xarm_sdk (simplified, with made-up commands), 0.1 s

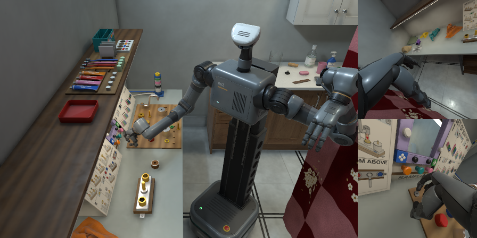R 442 -462 62, 1 1 -100, -11 -99 -1, 17, tips 17 23 107, 26 70 109, 6 44 75, -13 40 67. L 266 441 545, 0 0 -100, -100 0 0, 96, tips 17 13 122, 29 -106 123, 6 -107 125, -18 -107 121. Base. Camera 1124 594 1158, -58 -56 -60, -69 72 0
right.set_servo_cartesian([441.9, -461.9, 61.6, -179.4, -0.4, -6.2])
right.set_gripper_position(154)
right.move_thumb(17.5, 22.9, 107.4)
right.move_index(26.1, 70.0, 108.9)
right.move_middle(5.6, 43.6, 74.8)
right.move_ring(-13.1, 40.2, 67.0)
left.set_servo_cartesian([265.5, 441.1, 545.0, -180.0, -0.2, -90.0])
left.set_gripper_position(850)
left.move_thumb(16.9, 12.7, 121.9)
left.move_index(29.1, -106.0, 123.5)
left.move_middle(5.6, -106.9, 124.6)
left.move_ring(-18.0, -107.0, 121.0)
base.move(0.0, 0.0, 0.0)

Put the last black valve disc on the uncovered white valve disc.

right.set_servo_cartesian([425.8, -487.1, 51.4, -179.7, -0.5, -13.8])
right.set_gripper_position(153)
right.move_thumb(17.6, 22.7, 107.4)
right.move_index(26.8, 70.0, 108.9)
right.move_middle(5.6, 43.6, 74.7)
right.move_ring(-13.1, 40.2, 67.1)
left.set_servo_cartesian([265.8, 441.1, 544.9, -180.0, -0.2, -90.0])
